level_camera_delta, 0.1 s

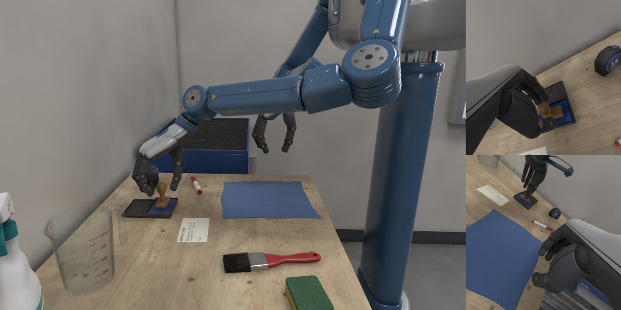R 144 321 1106, 1 100 -1, -100 1 -2, 44, tips 21 34 177, 30 99 178, 5 99 178, -18 100 173, -39 103 155. L -212 384 919, 1 100 0, 99 -1 15, 44, tips 22 -34 177, 30 -99 178, 5 -99 178, -18 -100 173, -40 -102 155. Camera 462, 0 30 95, 100 0 0

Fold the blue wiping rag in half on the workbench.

Rt500499500i500500500m500500500l500500500 L500494500500500500501t500500500i500500500m500499499r500500500l501499500
